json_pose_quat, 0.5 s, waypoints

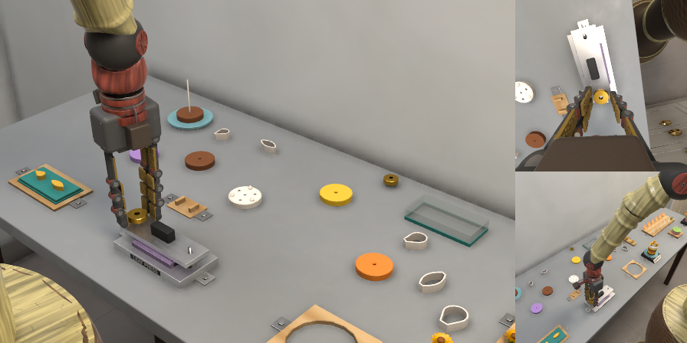R 440 224 63, -1 0 -100, -99 17 1, 37. Base. Camera -143 -642 737, 60 61 -51, 70 -71 -3
{"arm": {"position": [0.440, 0.224, 0.063], "rotation": [0.005, 0.644, -0.765, -0.001], "gripper": 0.037}, "base": [0.000, 0.000, 0.000]}

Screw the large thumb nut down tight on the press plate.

{"arm": {"position": [0.441, 0.224, 0.065], "rotation": [0.003, 0.944, -0.330, -0.003]}}
